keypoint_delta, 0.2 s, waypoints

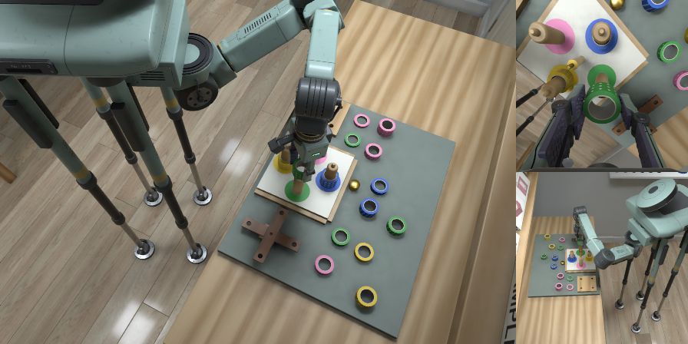R 104 795 449, 1 100 0, 32 0 -95, 43. Base. Camera 1819, 0 88 48, 100 0 0

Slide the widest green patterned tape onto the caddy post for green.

R499516499500500497498500505 B500500500
